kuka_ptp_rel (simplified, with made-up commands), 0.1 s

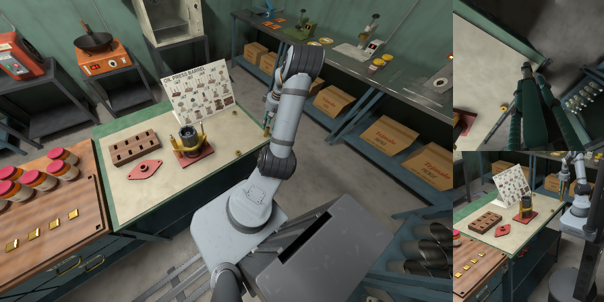R joints 70 -24 30 105 -14 52 -44, 368 -412 100, 1 -1 -100, -26 -96 1, 42. Torso joints 725. Base. Camera -1 130 746, 46 -31 -83, -56 -83 0

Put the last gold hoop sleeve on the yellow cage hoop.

PTP_REL {A1 -0.03, A2 0.00, A3 0.80, A4 0.47, A5 0.41, A6 -1.52, A7 0.49}
